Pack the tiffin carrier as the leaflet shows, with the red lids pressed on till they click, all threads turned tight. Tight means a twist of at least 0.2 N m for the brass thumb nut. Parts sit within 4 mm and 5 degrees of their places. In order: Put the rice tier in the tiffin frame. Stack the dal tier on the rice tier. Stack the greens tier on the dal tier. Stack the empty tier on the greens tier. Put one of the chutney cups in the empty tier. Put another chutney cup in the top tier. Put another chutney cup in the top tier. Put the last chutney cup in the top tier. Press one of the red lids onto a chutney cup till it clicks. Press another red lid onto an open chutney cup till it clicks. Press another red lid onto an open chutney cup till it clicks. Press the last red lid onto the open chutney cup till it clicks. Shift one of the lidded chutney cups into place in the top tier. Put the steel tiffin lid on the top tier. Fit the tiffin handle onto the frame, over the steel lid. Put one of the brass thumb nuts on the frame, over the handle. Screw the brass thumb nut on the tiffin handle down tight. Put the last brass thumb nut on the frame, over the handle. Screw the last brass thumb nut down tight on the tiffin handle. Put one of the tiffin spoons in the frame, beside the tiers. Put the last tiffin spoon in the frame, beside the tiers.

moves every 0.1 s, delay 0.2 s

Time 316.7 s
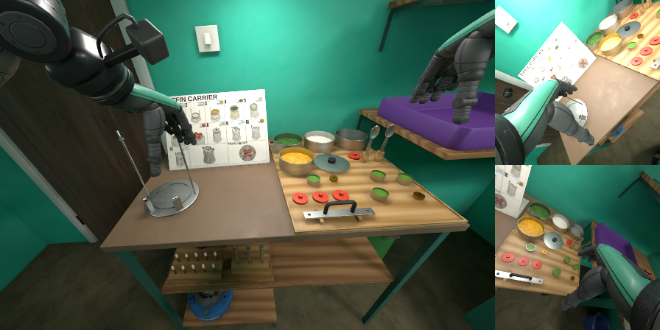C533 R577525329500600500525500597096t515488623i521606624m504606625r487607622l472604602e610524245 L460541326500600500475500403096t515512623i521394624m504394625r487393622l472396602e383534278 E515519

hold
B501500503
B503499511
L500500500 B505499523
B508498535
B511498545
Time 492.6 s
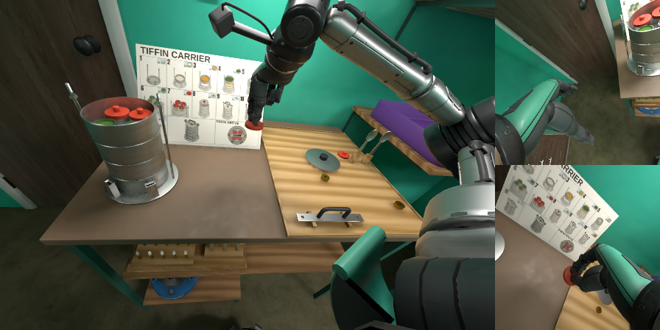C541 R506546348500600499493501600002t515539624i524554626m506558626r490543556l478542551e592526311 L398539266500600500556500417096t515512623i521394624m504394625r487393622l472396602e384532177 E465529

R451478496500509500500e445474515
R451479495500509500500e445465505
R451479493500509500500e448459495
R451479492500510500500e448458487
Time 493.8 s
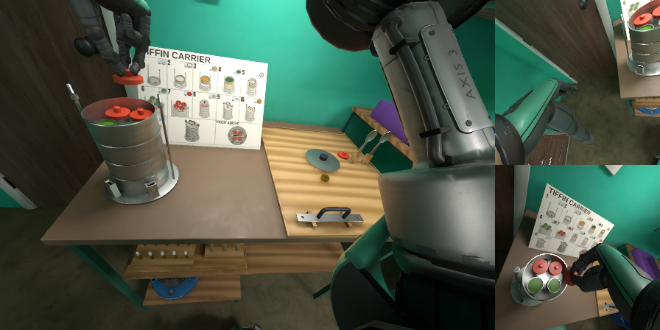C541 R446528334500600500535500594002t515539624i524554626m506558626r490543556l478542551e523490306 L398539267500600500556500417096t515512623i521394624m504394625r487393622l472396602e384532177 E465529

R501503499
hold
hold
hold
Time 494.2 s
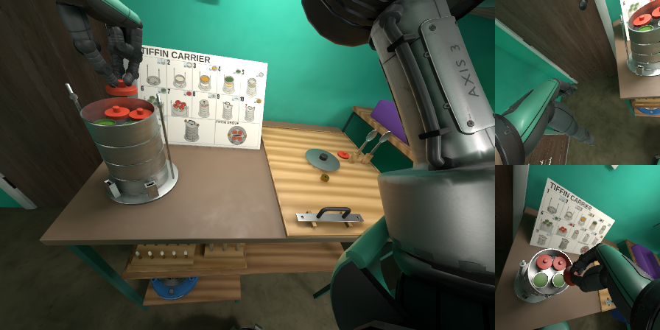C541 R446530332500600500536500593002t515539624i524554626m506558626r490543556l478542551e522489305 L398539266500600500556500417096t515512623i521394624m504394625r487393622l472396602e384532177 E465529

R502509502496500503500
R502520504492500505500
R502528504490500506500
R502530503492500505500
R501526501495500503500t501516494m499490495
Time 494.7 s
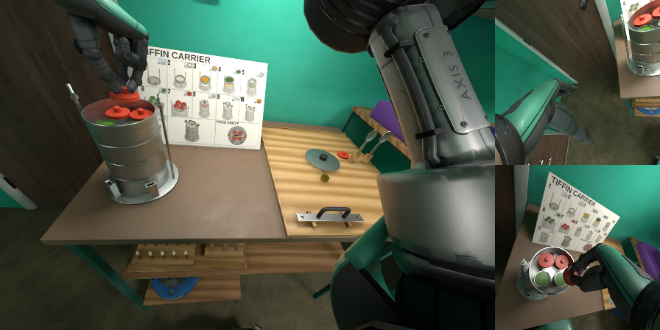C541 R446534333496600494536507593002t515539624i524554626m506558626r490543556l478542551e524492308 L398539267500600500556500417096t515512623i521394624m504394625r487393622l472396602e384532177 E465529

R500520500e502504504
R500512499e500501501
R500506499
R500503499
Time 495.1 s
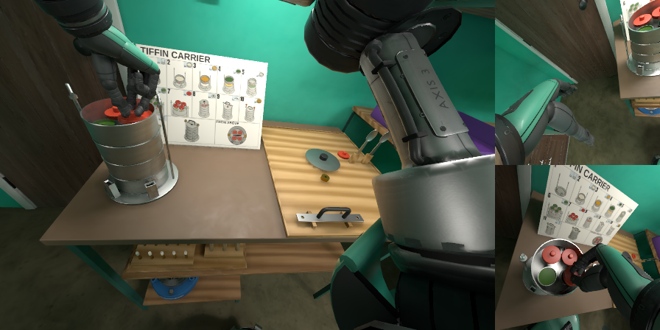C541 R446546334492599486535516592002t515539624i524554626m505557625r490543556l478542551e527496312 L398539267500600500556500417096t515512623i521394624m504394625r487393622l472396602e384532177 E465529

R500500499
R499500498501500499500
R499500497502500499500
R499501496505500498500
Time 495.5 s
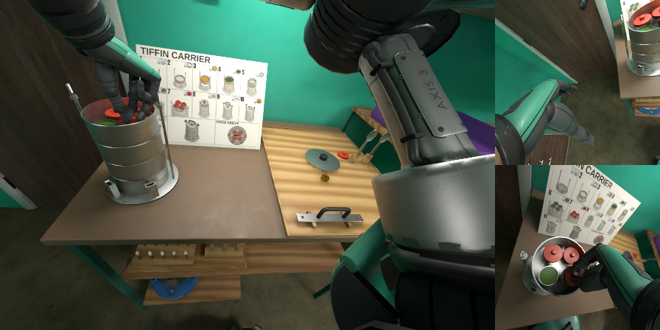C541 R446547333492599486535516592002t515539624i524554626m505557625r490543556l478542551e527497313 L398539267500600500556500417096t515512623i521394624m504394625r487393622l472396602e384532177 E465529

R499501496508500496500
R498502496509500495500
R498502496509500495500
R499502498508500496500
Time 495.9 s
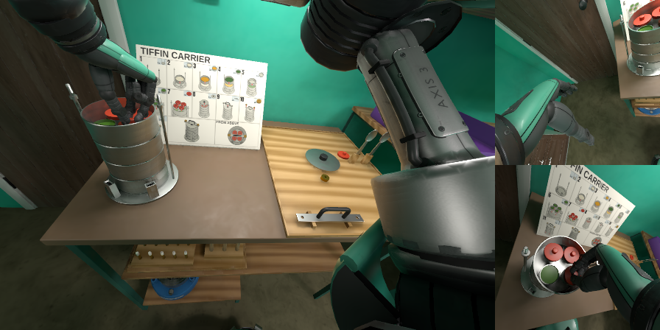C541 R446548332496600495536507593002t515539624i524554626m505557625r490543556l478542551e523495310 L398539267500600500556500417096t515512623i521394624m504394625r487393622l472396602e384532177 E465529

R500502500506500498500
R501502501
hold
hold
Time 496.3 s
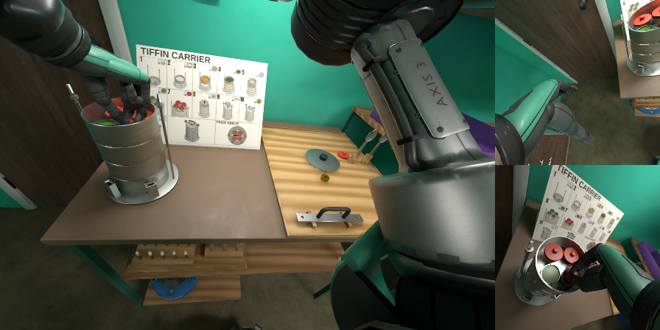C541 R445549332500600504536496593002t515539624i524554626m505557625r490543556l478542551e521495309 L398539267500600500556500417096t515512623i521394624m504394625r487393622l472396602e384532177 E465529

R500506501
R500511500
R501515500
R500517501499500499500i498491497m500492497
R500517502
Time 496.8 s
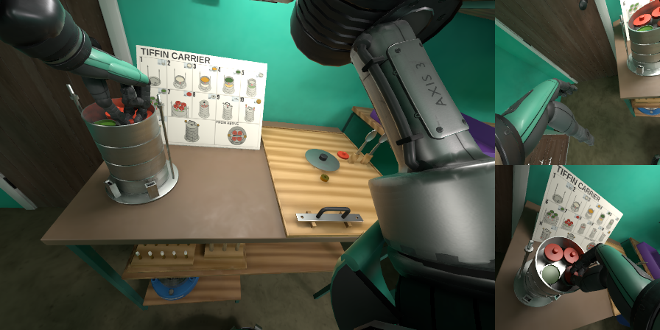C540 R445549332500600506536495593001t515539624i524554626m505557625r490543556l478542551e521495309 L398539267500600500556500417096t515512623i521394624m504394625r487393622l472396602e384532177 E465529

R500515502
R500509502e499500499
R500502502
R500500502
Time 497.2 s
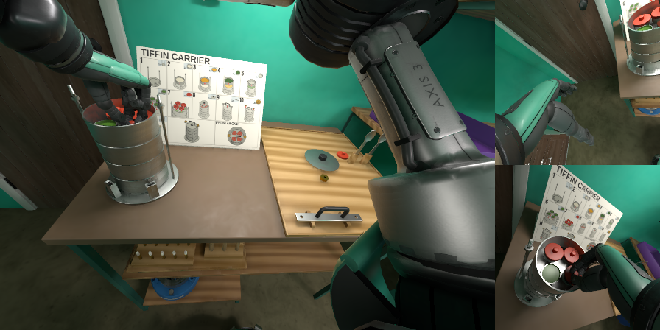C540 R445550332500600506536495593001t515539624i524553626m505558625r490543556l478542551e520495310 L398539267500600500556500417096t515512623i521394624m504394625r487393622l472396602e384532178 E465529

hold
R501501500
hold
hold
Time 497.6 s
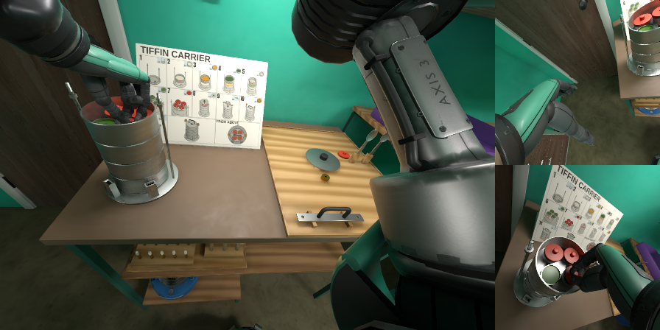C541 R445549332501600505536495593001t515539624i524553626m505558626r490543556l478542551e521494308 L398539266500600500556500417096t515512623i521394624m504394625r487393622l472396602e384532177 E465529

R500500500
R500499500
R501498501
R502499502
hold
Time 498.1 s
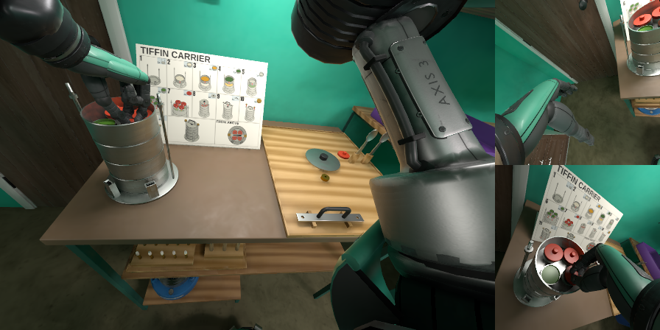C541 R445549332501600505536495593001t515539624i524553626m505558626r490543556l478542551e521494308 L398539266500600500556500417096t515512623i521394624m504394625r487393622l472396602e384532177 E465529

hold
R500500500
hold
hold
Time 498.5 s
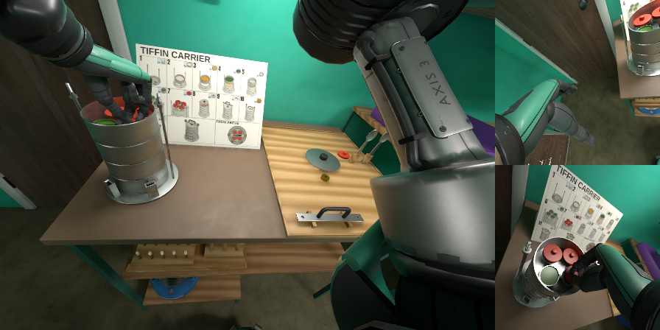C541 R446549332501600505536495593001t515539624i524553626m505558626r490543556l478542551e521494309 L398539266500600500556500417096t515512623i521394624m504394625r487393622l472396602e384532177 E465529

Rt501508497i499496498m500495498
Rt499500500i500499500m500499500
Rt500499500i500501500m500501500
Rt500499500i500502500m500502500
Rt500499500i499502500m500503500
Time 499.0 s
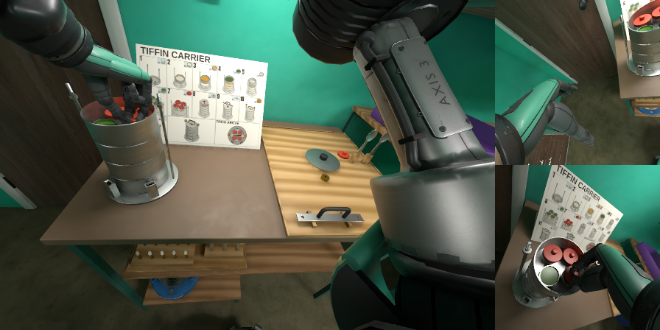C541 R446549332501600505536495593002t515538624i524553626m505558626r490543556l478542551e521494309 L398539266500600500556500417096t515512623i521394624m504394625r487393622l472396602e384532177 E465529

Rt500498500i500503500m500503500
Rt500493500i500510500m500507500r500500503l500499502
Ri500511499m501507499r500499504l500498505
Ri500507499m501503499r500498507l500499504
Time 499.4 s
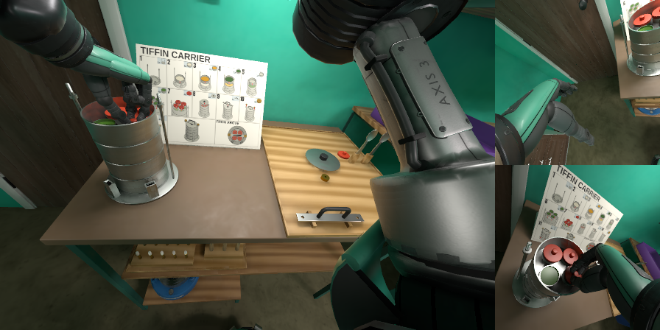C541 R446549332501600505536495593007t514537624i524556626m505561626r490543556l478542551e521494309 L398539266500600500556500417096t515512623i521394624m504394625r487393622l472396602e384532177 E465529

Ri500501500m501498500
Rr500501503l501500502
Rt501500500r500500502
Rr500500502l500500502
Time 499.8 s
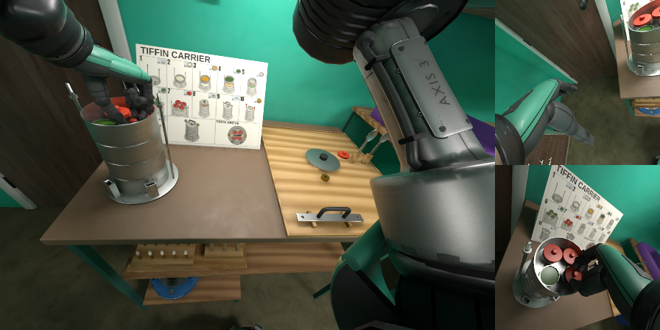C541 R446549332501600505536495593019t514530624i524564625m506565625r490541563l478540556e521494309 L398539266500600500556500417096t515512623i521394624m504394625r487393622l472396602e384532177 E465529

Rr500499503l500500502
Rr500500502
Rr500499501
R500494499
R500484499l501499501
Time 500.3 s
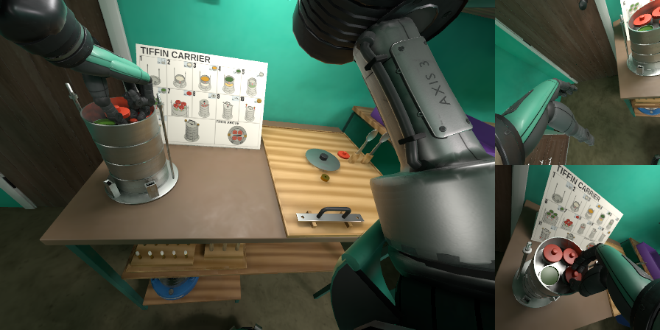C541 R446549332501600505536495593018t515530624i524563626m506564626r490541566l478540559e521494309 L398539266500600500556500417096t515512623i521394624m504394625r487393622l472396602e384532177 E465529

R502473501
R506465502
R513461505e513486494
R522461508e520485496
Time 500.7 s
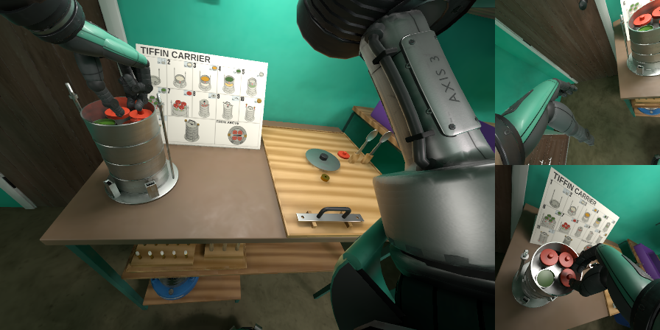C541 R446540333501600505536495593018t515530624i524563626m506564626r490540566l479539559e522493308 L398539266500600500556500417096t515512623i521394624m504394625r487393622l472396602e384532177 E465529

R528464511e526488499
R531470512e528491500
R528479511
R522491508
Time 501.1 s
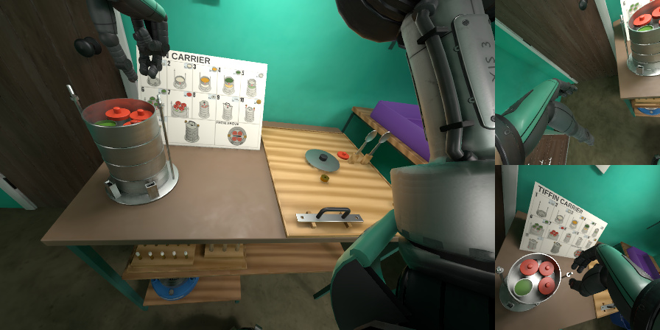C541 R458524337501600505536495593018t515530624i524563626m506564626r490540566l479539559e533487306 L398539267500600500556500417096t515512623i521394624m504394625r487393622l472396602e384532177 E465529

R514499505
R507500502
hold
R500500500
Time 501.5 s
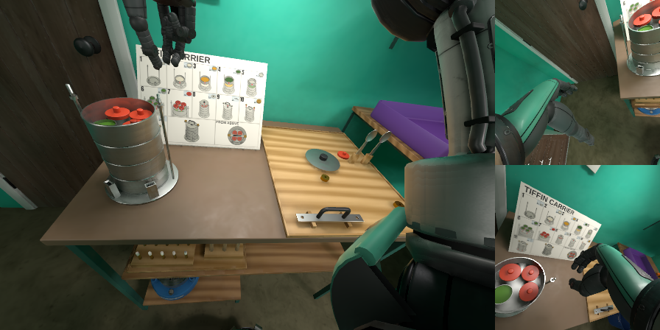C541 R464521339501600505536495593018t515530624i524563626m506564626r490540566l479539559e539486307 L398539267500600500556500417096t515512623i521394624m504394625r487393622l472396602e384532177 E465529

hold
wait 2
Rt500495501i500506501m500496497
Rt500483503i498520503m499485485
Rt500468501i495533501m499481468
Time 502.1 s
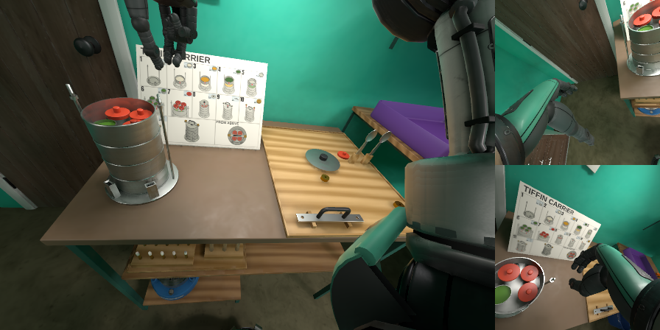C541 R464521340501600505536495593018t515530624i524563626m506564626r490540566l479539559e539486307 L398539267500600500556500417096t515512623i521394624m504394625r487393622l472396602e384532177 E465529

Rt500464498i495535497m500485458
Rt500473496i494523495m501494465
Rt500485497i495511497m501500481
Rm501500493
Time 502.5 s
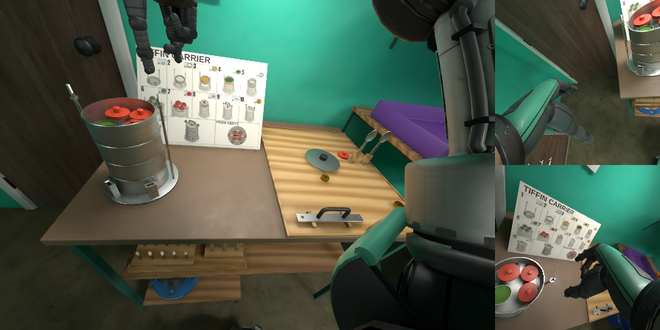C541 R464521340501600505536495593052t515503626i520595627m505544595r490540566l479539559e539486307 L398539267500600500556500417096t515512623i521394624m504394625r487393622l472396602e384532177 E465529

Rm500500497
R501500502t500502501i499494501
R504502513500501499500t500508501i500488501m500500499
R510506525499501498500t500513501i500483501
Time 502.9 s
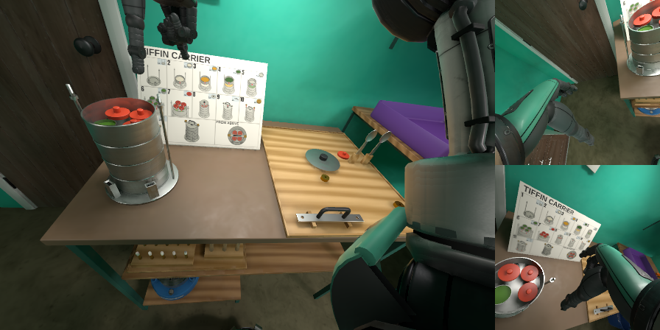C541 R464521340501600505536495593071t515488623i515605624m506543575r490540566l479539559e540486307 L398539267500600500556500417096t515512623i521394624m504394625r487393622l472396602e384532177 E465529

R522512531498501498500t500514501i500486501
R533516533498502497500i500487500e523509509
R540517531498503497500i500487500e528509508
R543516527498502497500t500502498i500488500e530511508
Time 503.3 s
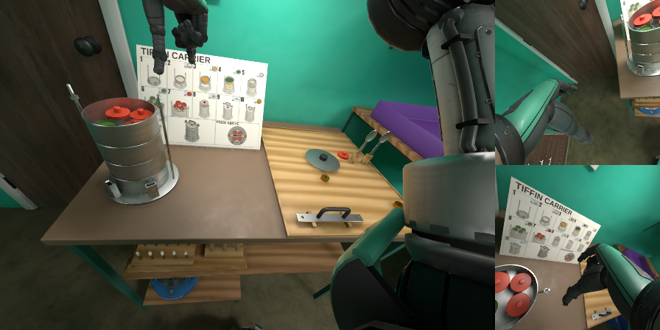C541 R471525350504600503537496593048t515502627i515587625m506544574r490540566l479539559e545490311 L398539267500600500556500417096t515512623i521394624m504394625r487393622l472396602e384532177 E465529

R544517525498502497500t500507499i500488500e531513507
R544518524498502496500t500510500i500488500e530513505
R544518523498502496500t500511500i500489500e529513503
R545518522498502497500t500511500i500495500e529514502
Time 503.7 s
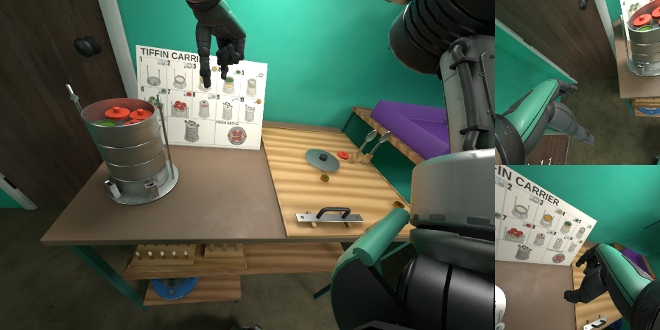C541 R490533362508600499540497591035t515508624i515572625m506543574r490540566l479539559e558495314 L398539267500600500556500417096t515512623i521394624m504394625r487393622l472396602e384532177 E465529

R546519521498503497500t500511500i500496500
R546518521498503496500t500511500e528522503
R546518520498502496500t500511500
R546518520498502497500t500503499i500496499
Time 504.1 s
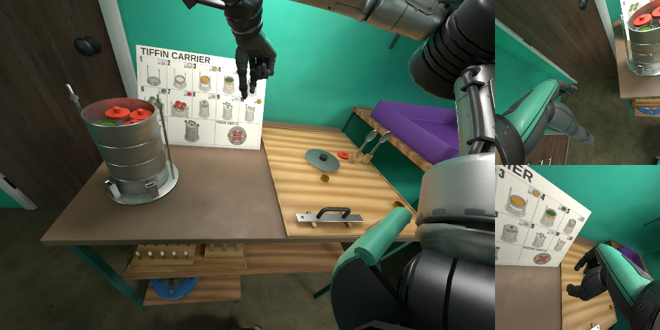C541 R507540371512599496543498590019t515519625i515564626m506543574r490540566l479539559e568500315 L398539267500600500556500417096t515512623i521394624m504394625r487393622l472396602e384532177 E465529

R546519519498502497500t500507498i501491497m500500498r500501498l500500498e524524499
R547519518498502496500t500503500i500501500m500500501r500501500l500500501
R547519518498502496500t500506499i500497499m500500499r500500499l500500499
R547519517498502496500t501510498i501493498m500500497r500500498l500501498
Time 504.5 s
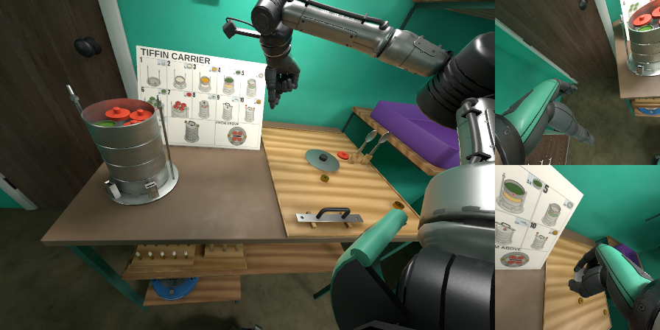C540 R530549380518598491546500589006t515529623i516557624m506543573r490540565l479539559e582513315 L398539267500600500556500417096t515512623i521394624m504394625r487393622l472396602e384532177 E465529

R547519516498502496500t500500501i500503501m500500501r500500501l500500501
R547519516498503497500t500502500i500500501m500500501r500500501l500500501
R547519515498503497500t499495501i499508502
R548520514498502496500m500500501
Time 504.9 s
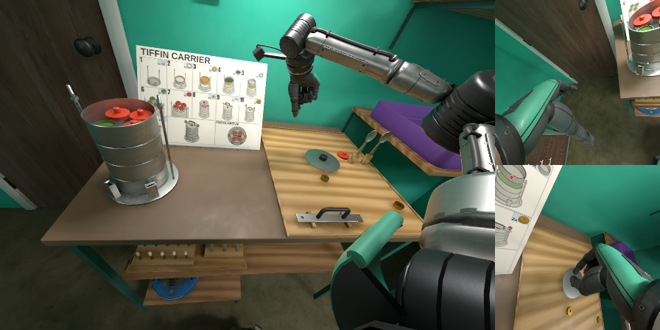C541 R548557387522597488549500587000t516536623i517554623m507543572r490540564l478540558e588519313 L398539267500600500556500417096t515512623i521394624m504394625r487393622l472396602e384532177 E465529

R548520513499502496500
R548520513499502497500t500498501
R548520512498502497500
R549520510498502496500
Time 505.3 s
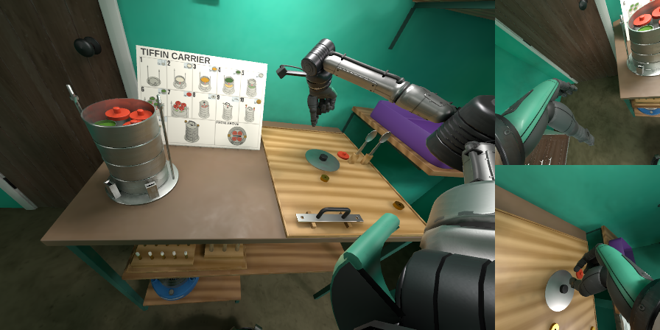C541 R569565393526595483552500586005t515532624i516562625m507543574r490540566l478539559e593525310 L398539267500600500556500417096t515512623i521394624m504394625r487393622l472396602e384532177 E465529

R549521508499502496500
R548521506499502496500
R546521501498502497500
R543521497498502497500
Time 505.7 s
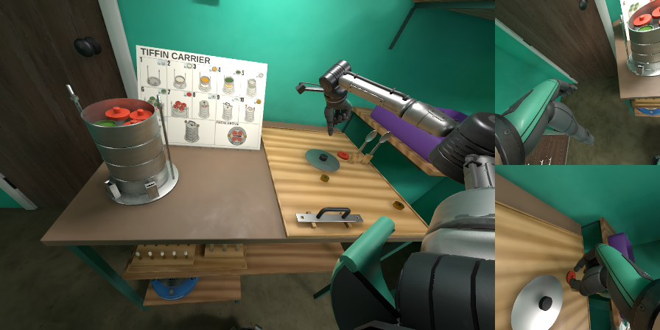C541 R590574397530593479555501584007t515531625i516562625m507543575r490540566l478539559e597530308 L398539267500600500556500417096t515512623i521394624m504394625r487393622l472396602e384532177 E465529

R532518492499502497500
R519515489
R508510492
R502505497
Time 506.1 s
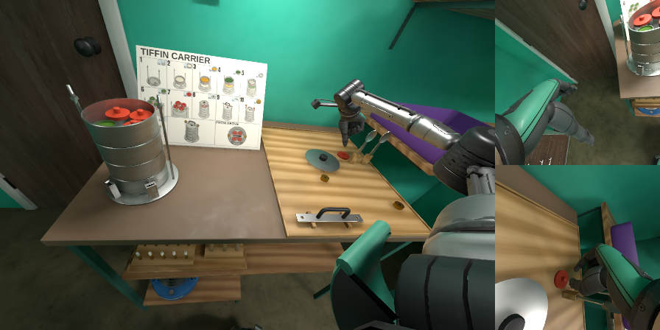C541 R609584395534591475557501582007t515531625i516562625m507543575r490540566l478539559e601535303 L398539267500600500556500417096t515512623i521394624m504394625r487393622l472396602e384532177 E465529

hold
hold
hold
R500500500
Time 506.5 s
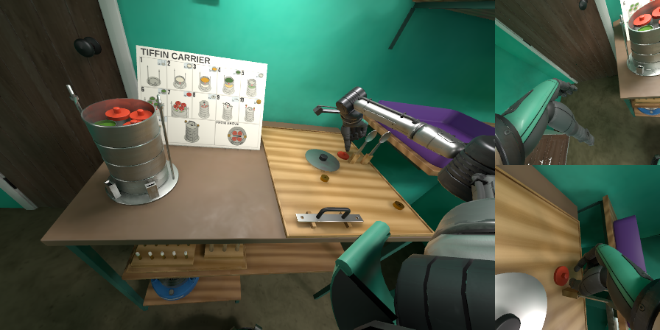C541 R610586394534591476557500582007t515531625i516562625m507543575r490540566l478539559e602536303 L398539267500600500556500417096t515512623i521394624m504394625r487393622l472396602e384532177 E465529

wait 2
R499505498
R499511497
R499513497
R500511498
R500507499
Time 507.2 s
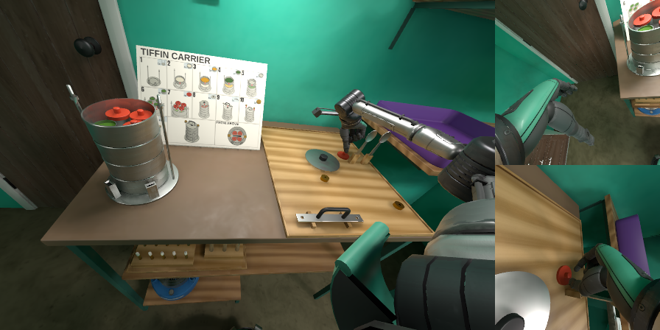C541 R610589393534591476557500582007t515531625i516562625m507543575r490540566l478539559e602536303 L398539267500600500556500417096t515512623i521394624m504394625r487393622l472396602e384532177 E465529

R500503500
hold
hold
hold
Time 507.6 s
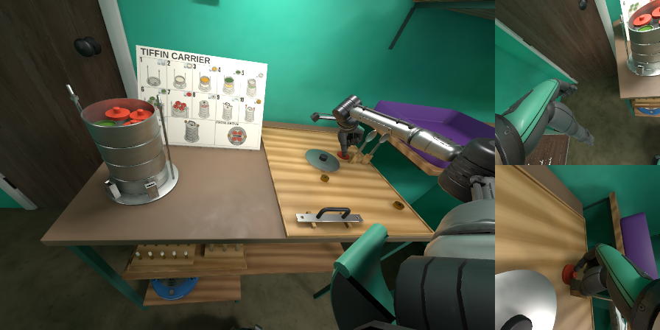C540 R610592393534591476557500582007t515531625i516562625m507543575r490540566l478539559e602536303 L398539267500600500556500417096t515512623i521394624m504394625r487393622l472396602e384532177 E465529

hold
Ri499501501
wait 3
Rt500506500i501493500
hold
Rt500506500i501492500
Rt500502499i501493499
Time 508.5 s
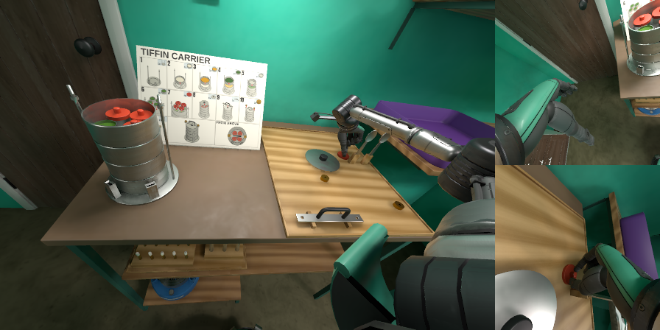C540 R610592393534591476557500582002t515534625i515559627m507543575r490540566l478539559e602536303 L398539267500600500556500417096t515512623i521394624m504394625r487393622l472396602e384532177 E465529

Rt500506498i501492497m500500499
Rt501511496i502488495m500500497r500500497l501500498
Rt502515495i502488495
Rt502513496i502490496m500500497r500500497l501501497
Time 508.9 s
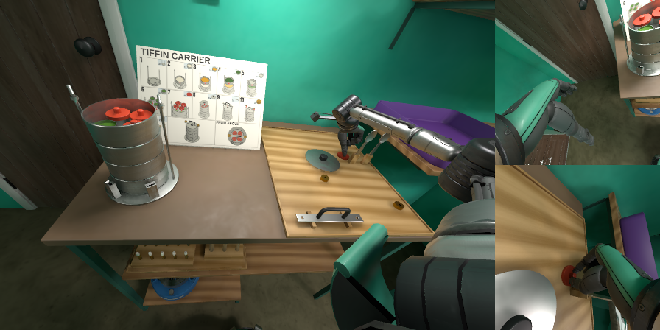C540 R610592393534591476557500582002t515533625i516556626m507543574r490540566l478539559e602536303 L398539267500600500556500417096t515512623i521394624m504394625r487393622l472396602e384532177 E465529

R500497500i502488496m500500497r500500497
R500491500t501513496m500500497r500500497l501500498
R495486505t501509497i502490497m500500497r500500497l500500498
R487485512t500506498i501493498m500500497r500500497l500500498
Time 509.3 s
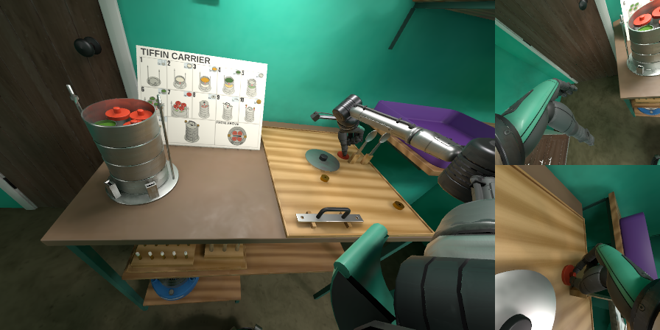C541 R610591393534591476557500582001t515535624i516557626m507544570r490540562l479540556e602536303 L398539267500600500556500417096t515512623i521394624m504394625r487393622l472396602e384532177 E465529

R478488520m500500497r500501498l500501498
R470494527
R468500529t501507499i501493498r500502500
R470506527t501508498
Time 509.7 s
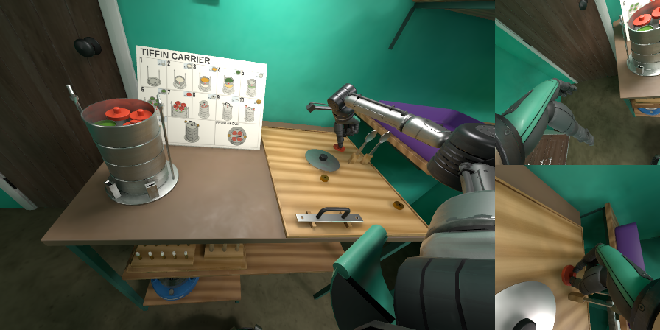C540 R603586400534591476557500582001t515534624i516557626m507544567r490540559l479540554e597533307 L398539267500600500556500417096t515512623i521394624m504394625r487393622l472396602e384532177 E465529

R478511520t501509498i501492497r499501500
R488516510t502510497i502490497m500501499r499501499l500500499
R496514503t502511497i502489496m500501498r500501498l500501499
R500507500500500500500t501507498i501493498
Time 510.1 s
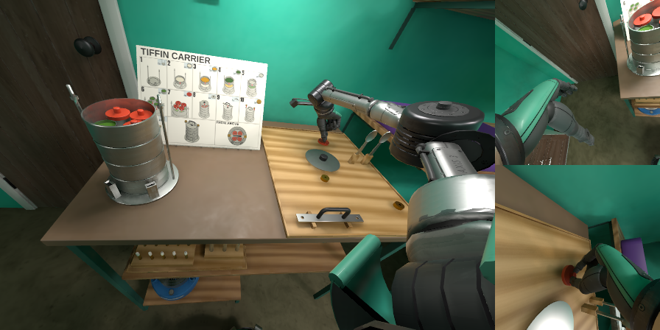C541 R591590410534591475557500582001t515534625i516557626m507544566r490542559l479541553e581531319 L398539267500600500556500417096t515512623i521394624m504394625r487393622l472396602e384532177 E465529

Rm499500500
R501501500t501508498i501493498m500500501r500499501l500499501
Rt501509497i501491497r500499500l500499500
Rt501511497i502490497m500500499r499500500
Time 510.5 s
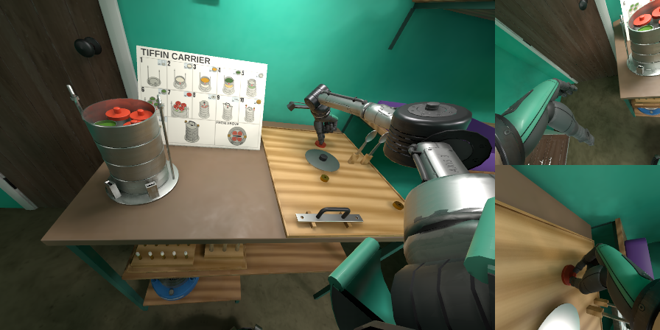C540 R591592410534591475558500582001t515534625i516557626m506545565r490543558l478541552e580532320 L398539267500600500556500417096t515512623i521394624m504394625r487393622l472396602e384532177 E465529

Rt501505499i501495499m500500499r500501499l500501499
Rt500500501i500500501l500501500
Rt500499500i500501500
Rt500498499i500502499m500500501
Rt500498499i500502499
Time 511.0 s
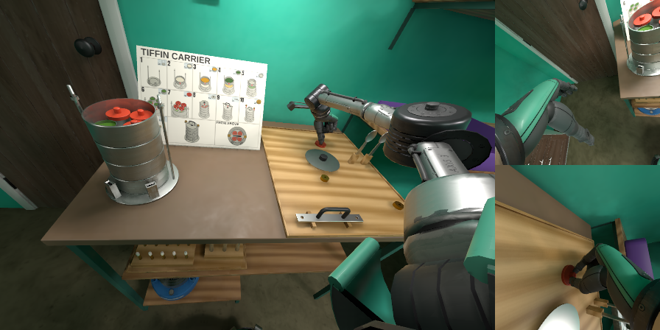C540 R591592410534591476557500582003t515533625i516558627m506545565r490543557l478542552e580532320 L398539267500600500556500417096t515512623i521394624m504394625r487393622l472396602e384532177 E465529

Rt500497500i499504499
Rt500495500i499509499m500499503r500498503l501498502
Rt500496500i499509499m500499505r500498504l500499503
Rt500499500i499508499m500500504r500499503l501497504
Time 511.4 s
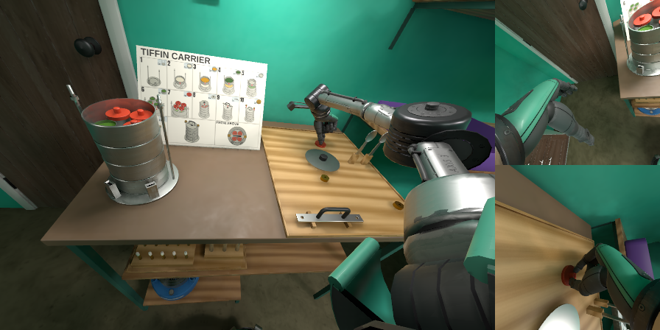C540 R591592410534591476557500582007t515530625i516560626m507545566r490542558l478541553e580532320 L398539267500600500556500417096t515512623i521394624m504394625r487393622l472396602e384532177 E465529

Ri499505499m500501504r500498504l501498503
Rt500502500m500500502l501499503
Rm500500502r500499503
R500499500i500498501m500500502r500500502
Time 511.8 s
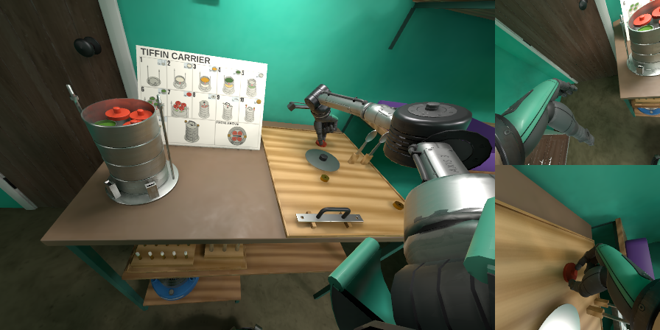C541 R591592410534591475557500582013t515528625i515568624m507545571r490540563l479538557e580532319 L398539267500600500556500417096t515512623i521394624m504394625r487393622l472396602e384532177 E465529

Ri500496501l500500502
R500496500r500500502
R500490500500499501500m499499501r500501501
R500488499501496503500
R500491499502492505500
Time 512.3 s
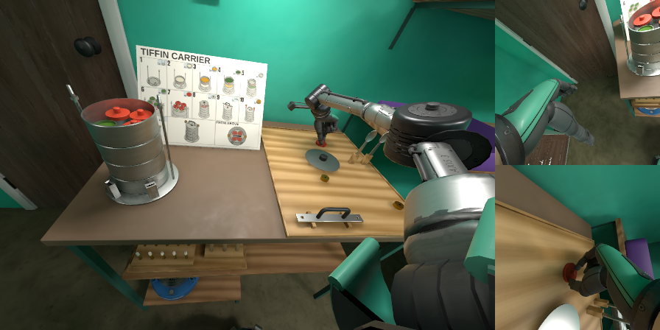C541 R591591410534591475557501582010t515529625i515565625m507544573r490540566l479539559e580531319 L398539267500600500556500417096t515512623i521394624m504394625r487393622l472396602e384532177 E465529

R501495498502488507500m500500501
R501497498502486509500
R501497499503486509500
R501497499503486509500
